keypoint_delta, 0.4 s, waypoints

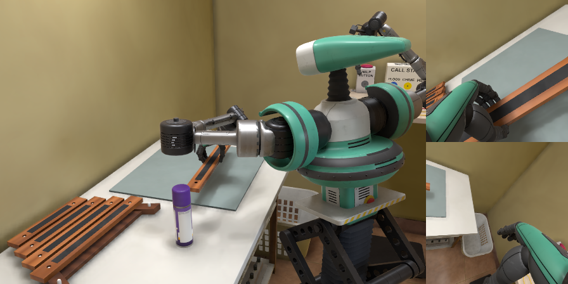R 538 318 1587, 0 100 0, -49 0 87, 96, tips 15 -12 123, 21 106 124, 4 106 125, -13 107 122, -28 104 102. L -20 607 1389, 1 99 11, 95 3 -31, 44, tips 15 -16 124, 21 -75 126, 4 -75 126, -12 -75 122, -28 -71 110. Base. Camera 698, -1 36 93, 100 3 0

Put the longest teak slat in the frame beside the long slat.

R500500499500500501500500501 L412489372480502506509499501t500481496i500510499m500506499r500502500l500500500
